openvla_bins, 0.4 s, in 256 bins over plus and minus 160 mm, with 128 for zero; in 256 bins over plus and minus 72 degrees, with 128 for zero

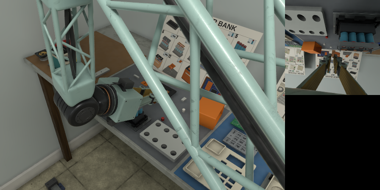R 58 -5 860, 66 -8 75, -67 -51 53, 11. Camera 643, 1 -77 -64

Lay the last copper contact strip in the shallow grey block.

104 120 116 143 158 154 13
